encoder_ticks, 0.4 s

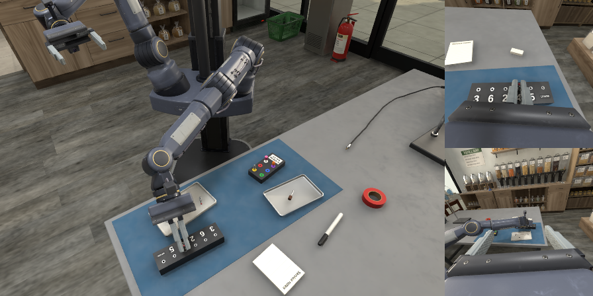R joints 9 -7 -16 107 63 66 77, 443 -246 378, 64 74 -22, 75 -66 -3, 110. L joints -13 90 20 17 90 -56 73, 827 91 49, 69 39 -61, 49 -87 0, 6. Torso joints 419. Camera 1159 259 701, -73 -12 -68, -12 99 -4
2147,1969,1864,3268,2761,2803,2923,110,1896,3071,2277,2245,3073,1413,2880,6,419

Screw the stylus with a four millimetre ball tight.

2147,1969,1864,3268,2761,2802,2923,110,1955,2973,2272,2442,3042,1534,2882,2,419
